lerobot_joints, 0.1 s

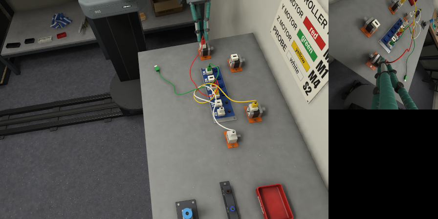R joints -47 -44 33 128 -80 50 48, 345 404 82, 62 -1 -78, 78 1 62, 19. Torso joints 776. Camera 1068 222 774, -51 -3 -86, 13 99 -11
{"j1.pos": -46.9, "j2.pos": -44.2, "j3.pos": 33.4, "j4.pos": 128.4, "j5.pos": -79.6, "j6.pos": 49.6, "j7.pos": 48.2, "grip.pos": 15, "t1.pos": 775.8}

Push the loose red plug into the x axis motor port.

{"j1.pos": -46.2, "j2.pos": -44.8, "j3.pos": 35.0, "j4.pos": 128.2, "j5.pos": -80.5, "j6.pos": 48.6, "j7.pos": 50.1, "grip.pos": 5, "t1.pos": 775.4}
